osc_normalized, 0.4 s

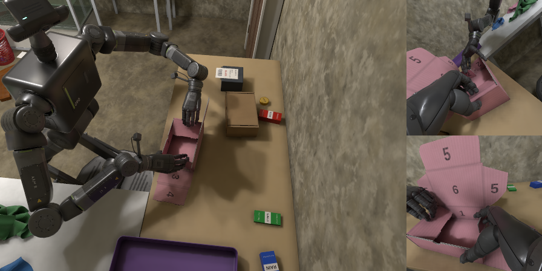R 452 -58 64, 7 72 -69, 100 -2 8, 96, tips 15 -10 124, 22 100 126, 12 110 123, -14 98 121, -28 96 107. L 464 121 77, 2 -28 -96, -5 96 -28, 20, tips 15 -30 125, 21 -63 125, 3 -67 128, -13 -63 122, -27 -65 109. Base. Camera 715 -625 1053, -14 57 -81, 97 25 1

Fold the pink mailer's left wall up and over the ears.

[0.001, 0.002, 0.000, 0.000, 0.000, 0.000, -0.77, 0.000, 0.000, 0.000, 0.000, 0.000, 0.000, 0.000, 0.000, 0.000, 0.000, 0.000, 0.000, 0.000, 0.000, 0.000, -0.001, 0.002, -0.031, 0.169, 0.005, -0.001, 0.93, -0.002, -0.012, -0.005, 0.000, 0.000, 0.000, 0.001, 0.021, -0.008, 0.000, 0.000, 0.000, 0.000, 0.000, 0.000, 0.000, 0.000, 0.000]
